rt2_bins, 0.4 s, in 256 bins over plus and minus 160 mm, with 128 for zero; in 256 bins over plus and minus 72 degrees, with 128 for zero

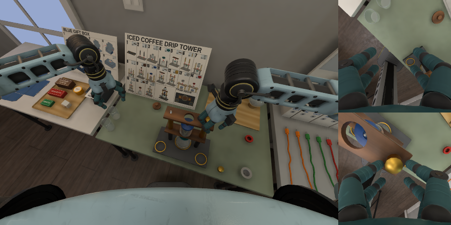R 341 -157 1065, 0 0 -100, 30 -95 0, 36, tips 19 -26 131, 19 26 131, -19 26 131, -19 -25 131. L 464 239 1052, 0 0 -100, 50 -87 0, 62, tips 19 39 131, 19 -39 131, -19 -39 131, -19 39 131. Base. Head 0 58. Camera 123 0 1496, 53 0 -85, 0 -100 0

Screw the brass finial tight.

0 139 121 128 128 128 216 172 128 128 128 128 128 128 128 128 128 128 128 128 128 128 128 128 128 128 112 128 128 128 128 128 128 128 128 128 128 128 128 128 128 128 128 128
